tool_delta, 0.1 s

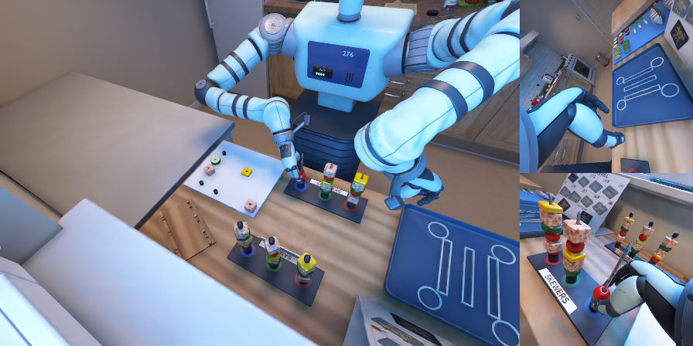R 79 575 458, 42 91 -9, -20 0 -98, 13, tips 14 22 104, 13 57 105, 6 38 53. L 267 434 261, 0 100 4, -100 0 -4, 27, tips 13 -12 105, 13 -67 105, 5 -37 62. Base. Camera 634, -6 77 64, 100 8 0

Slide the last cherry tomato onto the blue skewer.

R498500499500500500501t500499500i500501500m500500500 L500500500500500500501t500500500i500500500m500500500 B500500500
